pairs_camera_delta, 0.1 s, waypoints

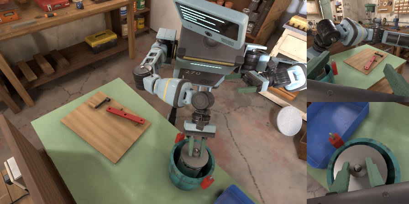R 165 198 706, -10 98 15, -100 -10 1, 31. L 346 -81 784, -99 11 -5, -10 -55 83, 110. Base. Camera 1714, 5 -65 -75

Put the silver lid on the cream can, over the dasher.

R: position x=-2 y=+24 z=+27 rotation rx=+0.0 ry=+0.4 rz=+0.1 grip=-31 | L: position x=+0 y=+0 z=+0 | base forward=+0 left=+0 turn_left=+0.0
